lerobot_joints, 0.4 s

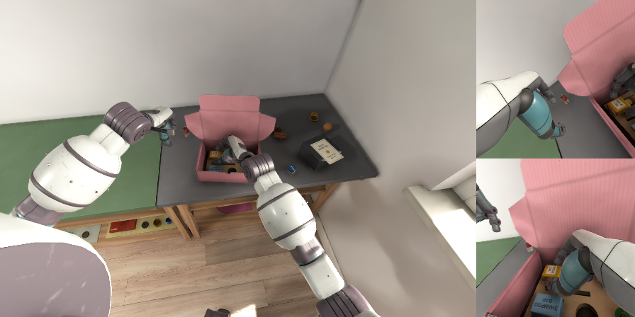R joints 25 6 -40 96 19 -42 45, 613 233 43, 3 69 -72, 98 13 17, 22, tips 23 29 153, 22 87 155, 9 56 79. L joints 7 48 -2 125 21 -73 40, 576 399 154, 17 4 -98, -96 -21 -18, 34, tips 21 -20 154, 22 -95 155, 9 -54 93. Torso joints 558. Base. Camera 114 18 711, 59 15 -79, 25 -97 0
{"right_j1.pos": 24.8, "right_j2.pos": 5.8, "right_j3.pos": -40.5, "right_j4.pos": 95.8, "right_j5.pos": 19.4, "right_j6.pos": -42.1, "right_j7.pos": 44.6, "right_grip.pos": 19, "right_thumb_x.pos": 23.1, "right_thumb_y.pos": 29.0, "right_thumb_z.pos": 152.5, "right_index_x.pos": 22.2, "right_index_y.pos": 87.3, "right_index_z.pos": 154.5, "right_middle_x.pos": 8.7, "right_middle_y.pos": 55.7, "right_middle_z.pos": 79.0, "left_j1.pos": 7.0, "left_j2.pos": 47.5, "left_j3.pos": -2.2, "left_j4.pos": 125.3, "left_j5.pos": 21.3, "left_j6.pos": -72.8, "left_j7.pos": 39.9, "left_grip.pos": 29, "left_thumb_x.pos": 21.1, "left_thumb_y.pos": -20.0, "left_thumb_z.pos": 153.5, "left_index_x.pos": 21.7, "left_index_y.pos": -94.9, "left_index_z.pos": 154.6, "left_middle_x.pos": 8.7, "left_middle_y.pos": -54.3, "left_middle_z.pos": 92.6, "t1.pos": 558.4, "forward.pos": 0.0, "left.pos": 0.0, "turn_left.pos": 0.0}

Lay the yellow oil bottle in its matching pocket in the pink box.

{"right_j1.pos": 24.9, "right_j2.pos": 5.8, "right_j3.pos": -40.5, "right_j4.pos": 95.6, "right_j5.pos": 19.4, "right_j6.pos": -42.0, "right_j7.pos": 44.5, "right_grip.pos": 28, "right_thumb_x.pos": 20.2, "right_thumb_y.pos": 20.2, "right_thumb_z.pos": 153.5, "right_index_x.pos": 22.2, "right_index_y.pos": 91.9, "right_index_z.pos": 154.5, "right_middle_x.pos": 8.7, "right_middle_y.pos": 55.0, "right_middle_z.pos": 79.6, "left_j1.pos": 7.1, "left_j2.pos": 47.6, "left_j3.pos": -2.2, "left_j4.pos": 125.2, "left_j5.pos": 21.4, "left_j6.pos": -72.8, "left_j7.pos": 39.8, "left_grip.pos": 29, "left_thumb_x.pos": 21.5, "left_thumb_y.pos": -20.6, "left_thumb_z.pos": 153.5, "left_index_x.pos": 21.7, "left_index_y.pos": -95.0, "left_index_z.pos": 154.6, "left_middle_x.pos": 8.7, "left_middle_y.pos": -54.1, "left_middle_z.pos": 92.4, "t1.pos": 558.3, "forward.pos": 0.0, "left.pos": 0.0, "turn_left.pos": 0.0}
